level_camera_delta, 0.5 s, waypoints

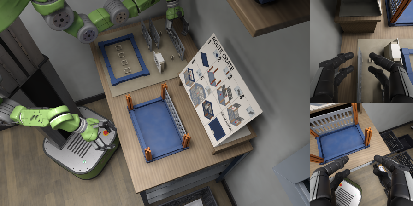R -207 1064 401, 60 80 -1, -2 0 -100, 58, tips 18 -36 146, 18 37 147, -18 37 146, -18 -37 146. L 115 1091 1008, 23 83 -51, -94 6 -33, 35, tips 19 25 147, 18 -25 146, -18 -26 147, -18 25 146. Base. Camera 1268, -1 88 47, 100 2 0

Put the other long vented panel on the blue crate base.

R499500499500500500501t500501500i500500500m500500500r500501500 L506518510502499499501t500500500i500500500m500500500r500500500 B500500500
